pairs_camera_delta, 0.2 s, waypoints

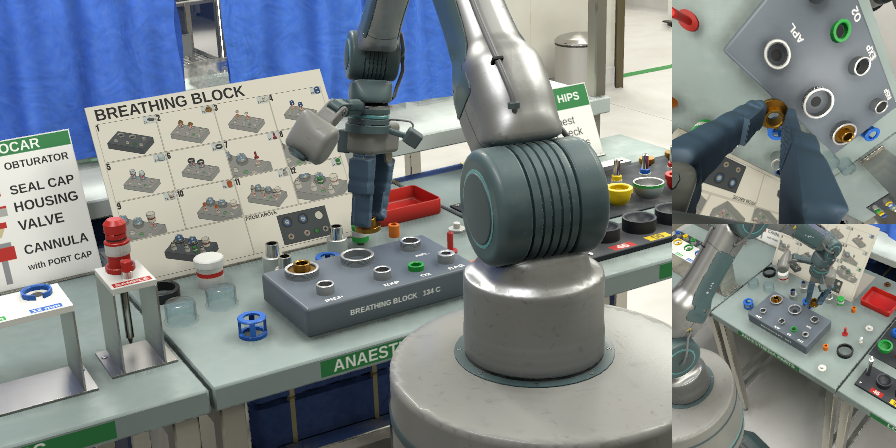R 42 -9 1726, -5 98 18, -55 12 -83, 23. Base. Camera 673, -6 -94 -34

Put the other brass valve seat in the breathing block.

position x=-11 y=+8 z=-50 rotation rx=+0.1 ry=-0.3 rz=-0.2 grip=-4 | base forward=+1 left=+0 turn_left=+0.0
